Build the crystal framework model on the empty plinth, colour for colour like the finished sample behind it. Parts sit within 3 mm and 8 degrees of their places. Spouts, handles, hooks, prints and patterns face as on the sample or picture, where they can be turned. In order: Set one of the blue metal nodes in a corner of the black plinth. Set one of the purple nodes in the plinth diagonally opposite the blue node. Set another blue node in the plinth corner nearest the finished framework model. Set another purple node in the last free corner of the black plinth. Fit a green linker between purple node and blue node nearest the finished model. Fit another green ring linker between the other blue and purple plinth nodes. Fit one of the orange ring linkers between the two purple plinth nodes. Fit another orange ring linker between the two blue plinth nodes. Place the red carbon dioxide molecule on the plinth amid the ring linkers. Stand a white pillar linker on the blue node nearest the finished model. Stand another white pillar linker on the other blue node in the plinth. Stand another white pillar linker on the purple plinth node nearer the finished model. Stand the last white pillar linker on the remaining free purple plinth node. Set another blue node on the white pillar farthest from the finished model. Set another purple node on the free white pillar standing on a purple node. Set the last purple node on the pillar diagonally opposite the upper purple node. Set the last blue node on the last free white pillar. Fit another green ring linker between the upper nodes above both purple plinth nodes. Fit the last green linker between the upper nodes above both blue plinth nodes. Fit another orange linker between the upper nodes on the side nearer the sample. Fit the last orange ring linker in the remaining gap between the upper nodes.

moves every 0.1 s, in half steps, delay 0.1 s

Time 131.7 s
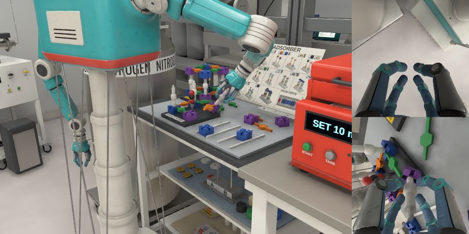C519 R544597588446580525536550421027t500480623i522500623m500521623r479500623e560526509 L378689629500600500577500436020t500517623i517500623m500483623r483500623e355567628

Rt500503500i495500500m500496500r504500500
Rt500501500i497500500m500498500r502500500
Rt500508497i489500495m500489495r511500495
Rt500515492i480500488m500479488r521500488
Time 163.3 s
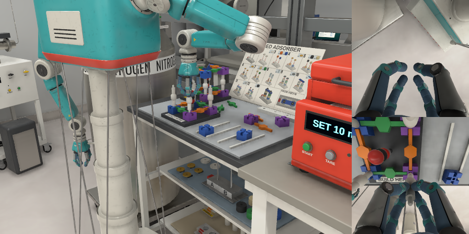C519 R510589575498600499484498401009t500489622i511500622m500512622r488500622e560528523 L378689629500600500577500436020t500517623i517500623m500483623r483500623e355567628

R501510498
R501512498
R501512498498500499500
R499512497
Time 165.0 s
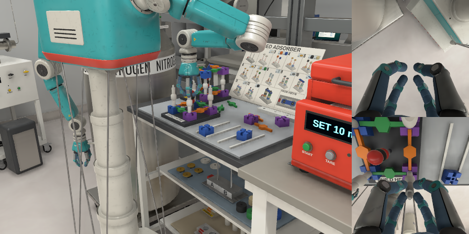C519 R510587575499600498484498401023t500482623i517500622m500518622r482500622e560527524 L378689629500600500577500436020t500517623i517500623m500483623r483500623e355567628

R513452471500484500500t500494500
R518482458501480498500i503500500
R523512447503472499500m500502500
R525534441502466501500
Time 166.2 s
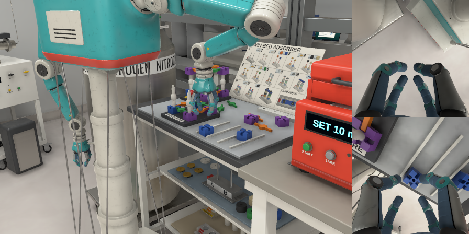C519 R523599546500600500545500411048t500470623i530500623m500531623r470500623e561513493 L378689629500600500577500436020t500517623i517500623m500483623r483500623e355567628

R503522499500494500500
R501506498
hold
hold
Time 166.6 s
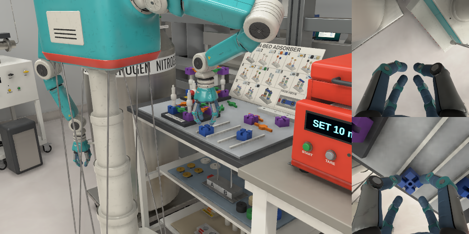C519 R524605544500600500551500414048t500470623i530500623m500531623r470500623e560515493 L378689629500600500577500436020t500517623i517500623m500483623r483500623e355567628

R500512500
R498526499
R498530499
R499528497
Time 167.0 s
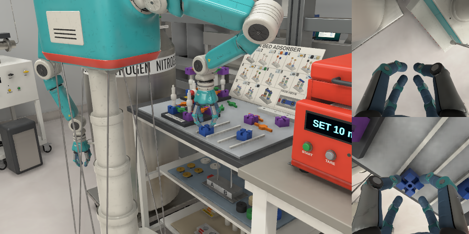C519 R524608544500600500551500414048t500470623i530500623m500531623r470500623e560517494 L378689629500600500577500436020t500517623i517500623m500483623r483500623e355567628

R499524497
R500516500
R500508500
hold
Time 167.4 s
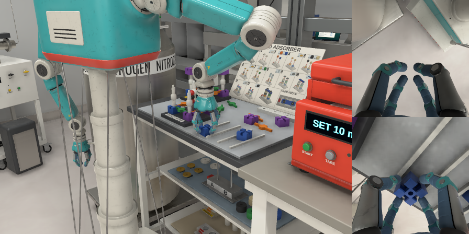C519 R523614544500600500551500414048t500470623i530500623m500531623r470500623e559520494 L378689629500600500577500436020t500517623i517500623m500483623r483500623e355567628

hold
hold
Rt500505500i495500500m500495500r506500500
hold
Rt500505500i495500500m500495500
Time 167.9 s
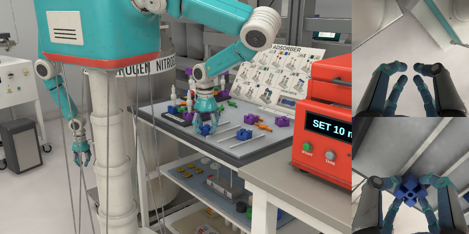C519 R523614544500600500551500414043t500472623i528500623m500529623r472500624e558521494 L378689629500600500577500436020t500517623i517500623m500483623r483500623e355567628

Rt500504499i494500498m500494498r507500498
Rt500513495i480500491m500481492r520500491
Rt500521489i469500483m500470484r531500482
R500488500t500520490i471500484m500473485r529500483
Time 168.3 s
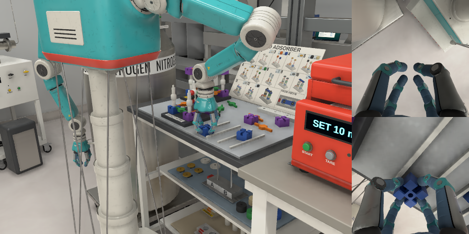C519 R523614544500600500551500414035t500476623i525500622m500524622r477500623e558521494 L378689629500600500577500436020t500517623i517500623m500483623r483500623e355567628

R500472500t500517492i474500487m500476488r526500486
R501450503i475500487m500477488r525500487
R500426506t500516493i476500488m500478489r524500488
R501412513500498500500
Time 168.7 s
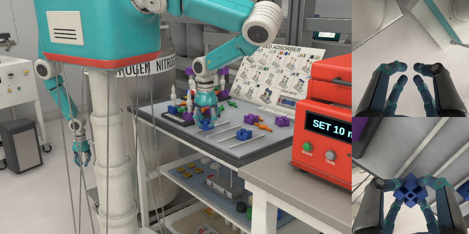C519 R524604544500600500551500414034t500476622i524500622m500524622r477500622e560515493 L378689629500600500577500436020t500517623i517500623m500483623r483500623e355567628

R502406522500496500500t500515493
R505412538500496500500m500479490r523500488e519452522
R506422556500496500500e520466542
R506436573500494500500e519484561
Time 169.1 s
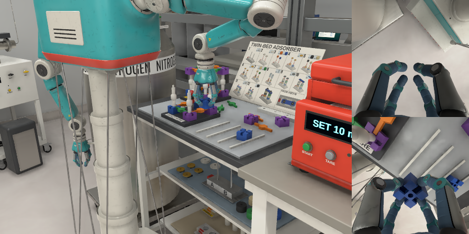C519 R524588550501600501553500415034t500476622i524500622m500524622r477500622e563506495 L378689629500600500577500436020t500517623i517500623m500483623r483500623e355567628

R506454586
R497464585500496500500
R484466575500496500500
R466466555500496500500
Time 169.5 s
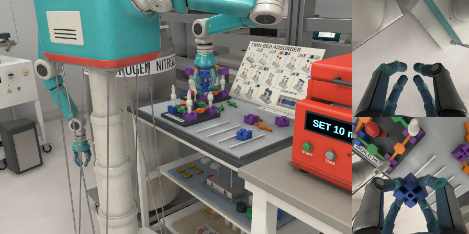C519 R524577570501600500556500417034t500476622i524500622m500524622r477500622e567506514 L378689629500600500577500436020t500517623i517500623m500483623r483500623e355567628

R447466533
R440476516500498500500
R446492507500498500500
R461510502
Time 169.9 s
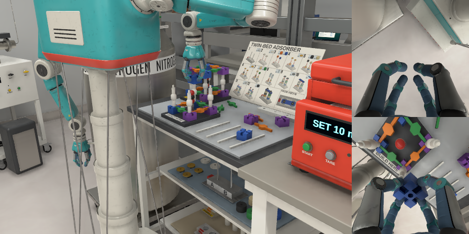C519 R514573575501600500558500418034t500476622i524500622m500524622r477500622e566509524 L378689629500600500577500436020t500517623i517500623m500483623r483500623e355567628

R477524500
R490524498
R496512499500498500500
hold
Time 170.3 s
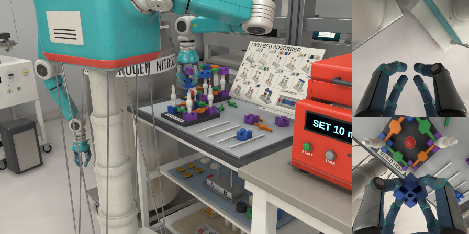C519 R510577575501600500558500418034t500476622i524500622m500524622r477500622e564515529 L378689629500600500577500436020t500517623i517500623m500483623r483500623e355567628

hold
hold
R500500500
R500504500502502501500
R501506498503502503500i477499489
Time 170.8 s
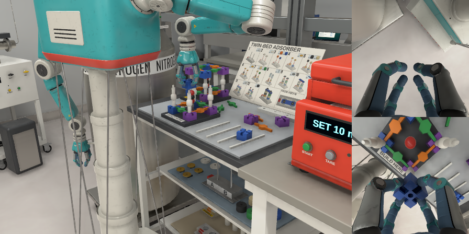C519 R510578575500600501558500419034t500476622i524500622m500524622r477500622e564515529 L378689629500600500577500436020t500517623i517500623m500483623r483500623e355567628

R499508497501500503500
R498508499
R500508500
R500508500
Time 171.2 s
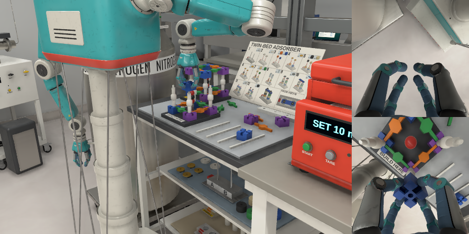C519 R510580575499600501558501419034t500476622i524500622m500524622r477500622e564516527 L378689629500600500577500436020t500517623i517500623m500483623r483500623e355567628

R501508498
R499508497
R498510499
R500512500
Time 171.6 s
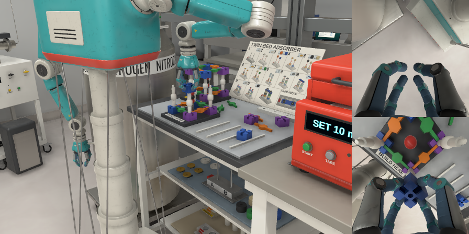C519 R510582575499600501558501419034t500476622i524500622m500524622r477500622e564517527 L378689629500600500577500436020t500517623i517500623m500483623r483500623e355567628

R501512498
R501510498
hold
Rt500516492i476499488r524499488
Ri475499488m500478489r524499488
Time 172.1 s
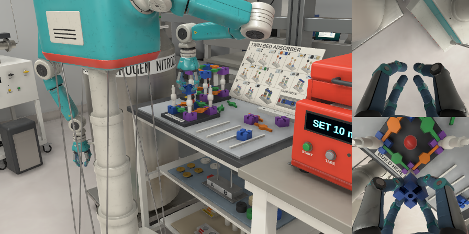C519 R510583575499600501558502419035t500476622i525500622m500524622r477500622e563518527 L378689629500600500577500436020t500517623i517500623m500483623r483500623e355567628

hold
Rt500509497i487499495m500488496r513499495
R499502497t500500501i499500500m500500501r501500500
R499500497t500498500i501500500m500501500r499500500
R501498498t500498500i502500500m500502500r498500500
R501486498t500497500i503500500m500503500r497500500
R500468500t500494500i506500500m500506500r493500500
R507454498t500494500m500506500r493500500
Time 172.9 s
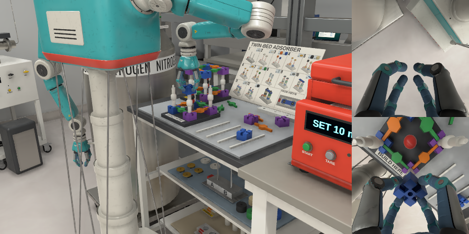C519 R510581575499600501558501419041t500472623i528500623m500527623r473500623e564518527 L378689629500600500577500436020t500517623i517500623m500483623r483500623e355567628

R520448497t500496500e513454490
R541462494i502500500e513450471
R565490493
R585516492500498500500
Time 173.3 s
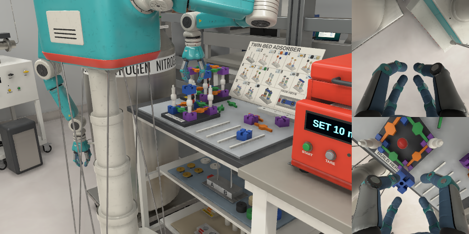C519 R516573574499600501558501419051t500467623i532500623m500532623r467500623e566509524 L378689629500600500577500436020t500517623i517500623m500483623r483500623e355567628

R596528490m500501500
R601532489
R601534489
R601534489501498498500
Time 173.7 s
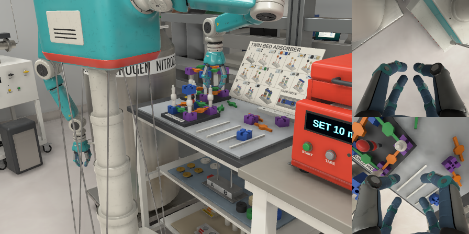C519 R537580572499600501559501419052t500467623i533500623m500533623r467500623e567503511 L378689629500600500577500436020t500517623i517500623m500483623r483500623e355567628

R601534489
R598536491498498499500
R595542492
R582554493501498498500
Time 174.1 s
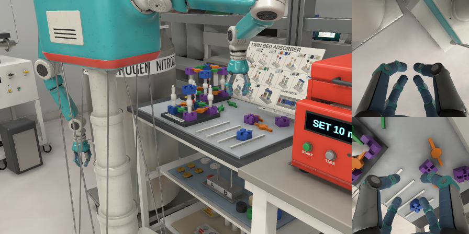C519 R559588570500600500560500420052t500467623i533500623m500533623r467500623e566502505 L378689629500600500577500436020t500517623i517500623m500483623r483500623e355567628

R560568493501498498500
R536568497e498536523
R515554499
R504532500
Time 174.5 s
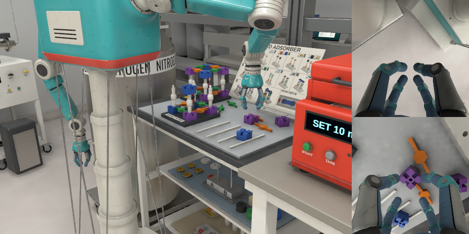C519 R570602569500600500560500420052t500467623i533500623m500533623r467500623e565509508 L378689629500600500577500436020t500517623i517500623m500483623r483500623e355567628

R498512499
hold
R498498499
hold
R498506499
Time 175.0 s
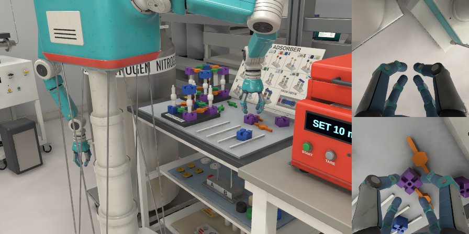C519 R571606569500600500560500420052t500467623i533500623m500533623r467500623e565511509 L378689629500600500577500436020t500517623i517500623m500483623r483500623e355567628

R498518499
R499528497
R499530497
R499528497
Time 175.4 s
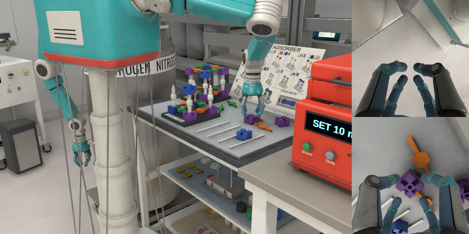C519 R570609569500600500560500420052t500467623i533500623m500533623r467500623e564514510 L378689629500600500577500436020t500517623i517500623m500483623r483500623e355567628

R498522499
R500512500
hold
hold
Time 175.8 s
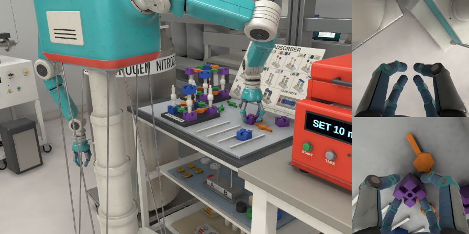C519 R570615569500600500560500420052t500467623i533500623m500533623r467500623e564517511 L378689629500600500577500436020t500517623i517500623m500483623r483500623e355567628

hold
Rt500504500i496500500m500493500r504500500
Rm500491500
Rt500504500i496500500m500496500r504500500
Rt500504500i496500500m500496500r504500500
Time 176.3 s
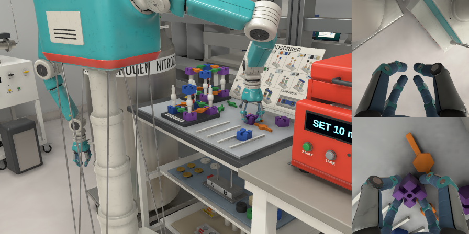C519 R570615569500600500560500420043t500471623i530500623m500527623r470500623e564517511 L378689629500600500577500436020t500517623i517500623m500483623r483500623e355567628

Rt500504500i496500500r504500500
Rt500504500i496500500r504500500
Rt500509497i487500495m500487495r513500495
Rt500521490i470500484m500469483r530500484
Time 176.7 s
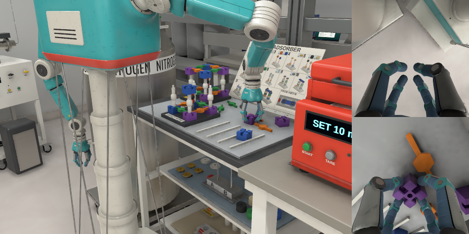C519 R570615569500600500560500420036t500475623i524500622m500525623r474500623e564517511 L378689629500600500577500436020t500517623i517500623m500483623r483500623e355567628

R498488499t500525486i466500479m500465477r535500478
R498470499t500519491i475500487m500473485r527500486
R494446504t500516492i478500489m500476488r523500488
R484424509t500515493i479500490m500477489r522500489
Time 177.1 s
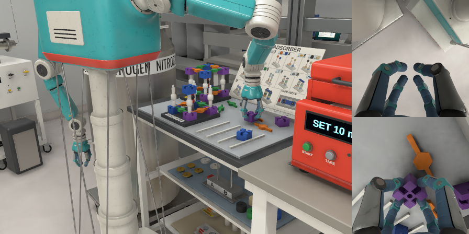C519 R570611569500600500560500420034t500476622i523500622m500523622r476500622e564516511 L378689629500600500577500436020t500517623i517500623m500483623r483500623e355567628

R468416517i480500490m500478489r521500490
R451420528500502500500t500514493
R437428536t500515493m500477489r522500490
R429434539t500517492i477500488m500475487r525500488
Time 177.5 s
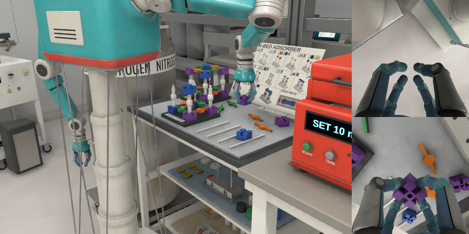C519 R562594574501600501560500420034t500476622i523500622m500523622r476500622e566507509 L378689629500600500577500436020t500517623i517500623m500483623r483500623e355567628

R426438542500502500500t500520490i474500485m500472484r528500485
R424442541t500520489i472500484m500470482r529500483e505490543
R426442542499502502500i473500485m500471483r529500484e504490551
R428444541499502502500t500514494i480500491m500478489r521500490e503490553
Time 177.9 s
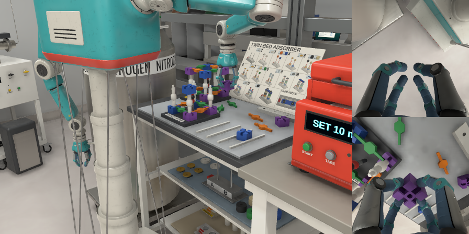C519 R544579584501600501559500419034t500476622i523500622m500523622r476500622e567504519 L378689629500600500577500436020t500517623i517500623m500483623r483500623e355567628

R437456536i481500491e500498549
R449476527i480500491r522500490
R465498519t500515493i480500490
R481520510
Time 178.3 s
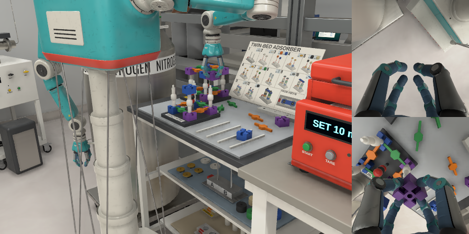C519 R534574590500600501558500419034t500476622i523500622m500523622r476500622e567504527 L378689629500600500577500436020t500517623i517500623m500483623r483500623e355567628

R492524503
hold
R498500499
Rt500514493i481500491r521500490
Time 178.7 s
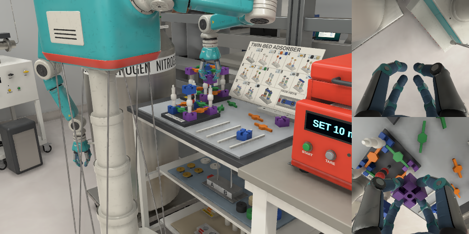C519 R532578591500600500558500419034t500476622i523500622m500523622r476500622e566507529 L378689629500600500577500436020t500517623i517500623m500483623r483500623e355567628

hold
R501500498
R503504499t500515493i480500490r522500489
R503508499t500516493i478500490m500476488r523500489
R500508500i478500489m500476487r524500488
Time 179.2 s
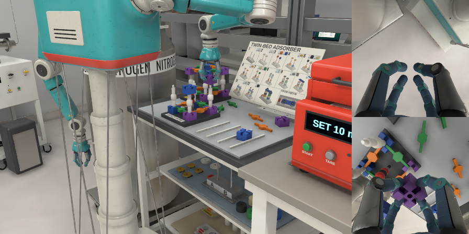C519 R532578591500600500558500419034t500476622i523500622m500523622r476500622e566508529 L378689629500600500577500436020t500517623i517500623m500483623r483500623e355567628

R498508499
R499508497
R499508497
R500508500
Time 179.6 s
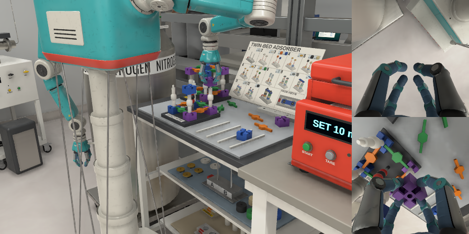C519 R532581591500600500558500419034t500476622i523500622m500523622r476500622e566509529 L378689629500600500577500436020t500517623i517500623m500483623r483500623e355567628

R500508500
R499510497t500518491i475500487m500473485r526500486
R499512497t500521489i472500484m500470482r529500483
R501514498t500523487i469500481m500467479r532500480
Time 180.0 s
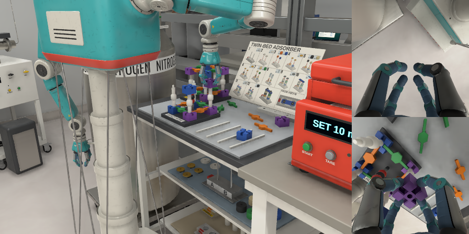C519 R532582591500600501558500419034t500476622i523500622m500523622r476500622e566510529 L378689629500600500577500436020t500517623i517500623m500483623r483500623e355567628

R501512498r533500480
Rt500524487i468500480m500466478r533500479
Ri467500479m500465477r534500479
Rt500525486m500465476r535500478
hold
R499504497t500513494i481500491m500480490r519500491
R499502497t500499500i499500500m500499500r501500500
R499500497t500499500i501500500m500501500r499500500
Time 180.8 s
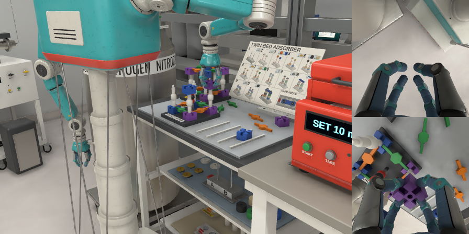C519 R532584591500600501558500419034t500476622i523500622m500523622r476500622e565511529 L378689629500600500577500436020t500517623i517500623m500483623r483500623e355567628

R499498497t500498500i502500500m500502500r498500500
R501486498t500498500i502500500m500502500r498500500
R501470498
R501452498
R506442496500502500500i502500500m500503500r499500500
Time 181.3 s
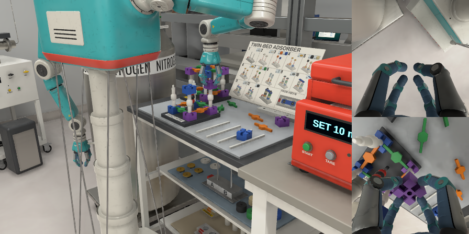C519 R532581591500600501558500419040t500473622i526500622m500526622r473500622e566509529 L378689629500600500577500436020t500517623i517500623m500483623r483500623e355567628

R521454489500504500500t500498501i503500501m500503501r498500501
R542480480500506500500i503500501m500503501r497500501
R563506469500510500500t500498501i503500501m500502501
R579520462500512500500m500502500
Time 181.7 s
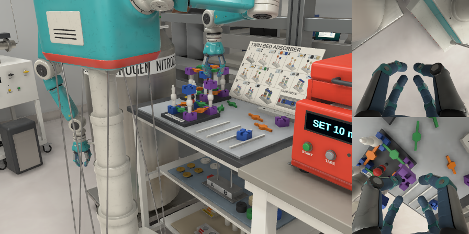C519 R539573588500600501555500417045t500471623i529500623m500529623r470500623e567503521 L378689629500600500577500436020t500517623i517500623m500483623r483500623e355567628

R587526458500514500500t500499500
R591526458500516500500t500499500m500501500
R592526456501516498500
R592528456501518498500
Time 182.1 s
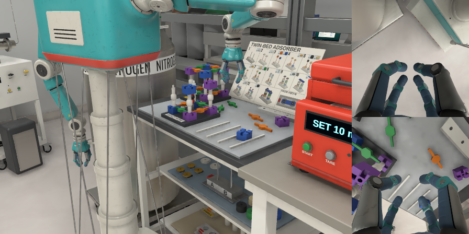C519 R556578580500600500547500412047t500470623i530500623m500531623r470500623e567501512 L378689629500600500577500436020t500517623i517500623m500483623r483500623e355567628

R590528455500518500500e496496473
R591526458500518500500e498496484
R591526458500518500500
R589528457500516500500
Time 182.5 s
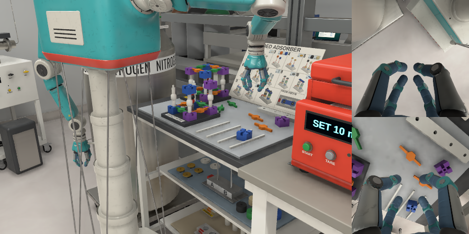C519 R576584570500600500535500406048t500469623i530500623m500531623r470500623e566500505 L378689629500600500577500436020t500517623i517500623m500483623r483500623e355567628

R585528458501514498500
R576532463501514498500
R557542475500512500500
R530558488500510500500
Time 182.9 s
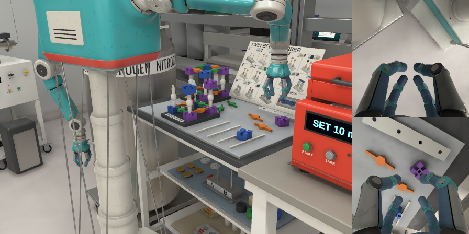C519 R594591562501600500524500403048t500469623i530500623m500531623r470500623e566503504 L378689629500600500577500436020t500517623i517500623m500483623r483500623e355567628

R511562494
R501552496499504497500
R500530500
R500512500
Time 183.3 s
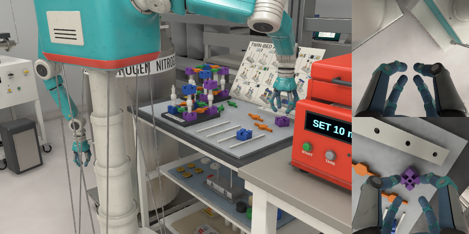C519 R599604560501600500519500402048t500469623i530500623m500531623r470500623e565512508 L378689629500600500577500436020t500517623i517500623m500483623r483500623e355567628

R498500499500500500500
hold
hold
hold
R499514497
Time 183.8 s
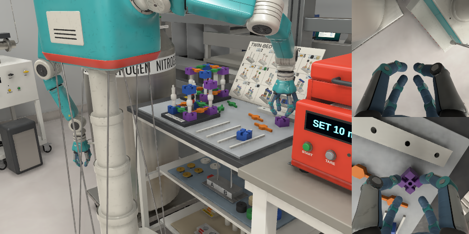C519 R598606560501600500518500402048t500469623i530500623m500531623r470500623e565513509 L378689629500600500577500436020t500517623i517500623m500483623r483500623e355567628

R499530497
R499538497
R500536500
R498528499
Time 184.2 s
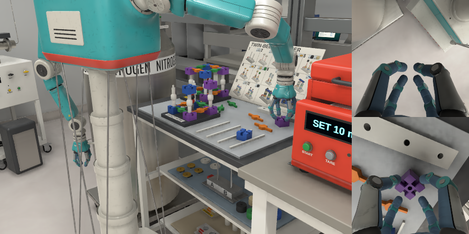C519 R598611560501600500518500402048t500469623i530500623m500531623r470500623e564516511 L378689629500600500577500436020t500517623i517500623m500483623r483500623e355567628

R498518499
hold
R500500500
hold
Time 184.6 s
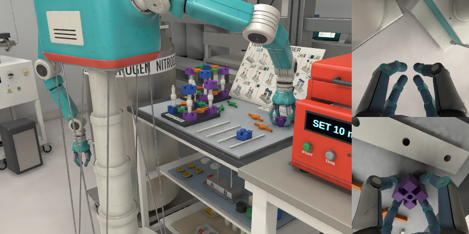C519 R598616560501600500518500402048t500469623i530500623m500531623r470500623e563520513 L378689629500600500577500436020t500517623i517500623m500483623r483500623e355567628

hold
Rt500504500i496500500m500496500r504500500
Ri495500500m500495500r505500500
Rt500504500i495500500
Rt500501500i498500500m500499500r501500500
Rt500511496i485500494m500485494r515500494
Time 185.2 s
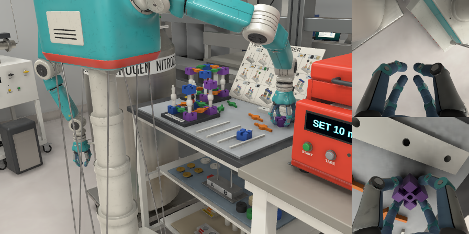C519 R598616560501600500518500402040t500473623i526500623m500527623r474500623e563520513 L378689629500600500577500436020t500517623i517500623m500483623r483500623e355567628

Rt500522489i469500483m500469483r531500483
R498494499t500529483i461500473m500462474r539500473
R498478499t500526485i464500476m500465477r536500476
R498458499t500524487i466500479m500467480r534500479
